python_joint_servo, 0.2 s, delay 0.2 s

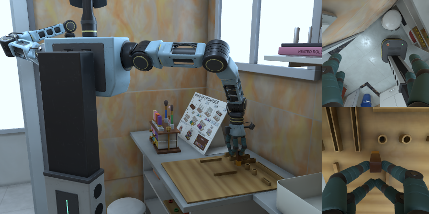R joints 30 95 -76 88 -83 45 -45, 289 -575 93, 0 -1 -100, -80 -59 0, 14, tips 18 -15 131, 19 16 131, -19 5 130, -19 -6 130. L joints 147 82 -122 122 110 -107 131, 353 334 451, 0 0 -100, 0 -100 0, 112, tips 19 66 131, 19 -66 131, -19 -66 131, -19 66 131. Torso joints 860. Base. Camera -952 -696 568, 91 35 -21, 36 -93 -1
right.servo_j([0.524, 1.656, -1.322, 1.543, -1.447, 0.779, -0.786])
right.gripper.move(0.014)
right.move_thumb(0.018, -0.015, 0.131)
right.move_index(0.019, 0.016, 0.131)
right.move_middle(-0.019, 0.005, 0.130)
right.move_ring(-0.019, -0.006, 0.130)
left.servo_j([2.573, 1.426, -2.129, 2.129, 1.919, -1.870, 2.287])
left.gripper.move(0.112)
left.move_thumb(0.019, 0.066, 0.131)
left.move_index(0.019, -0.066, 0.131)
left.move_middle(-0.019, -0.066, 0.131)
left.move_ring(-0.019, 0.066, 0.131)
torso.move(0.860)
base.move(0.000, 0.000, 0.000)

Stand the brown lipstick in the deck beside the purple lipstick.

right.servo_j([0.645, 1.746, -1.256, 1.934, -1.668, 0.958, -0.829])
right.gripper.move(0.000)
right.move_thumb(0.018, -0.007, 0.128)
right.move_index(0.019, 0.002, 0.126)
right.move_middle(-0.019, -0.006, 0.125)
right.move_ring(-0.019, 0.005, 0.125)
left.servo_j([2.573, 1.424, -2.128, 2.127, 1.921, -1.870, 2.287])
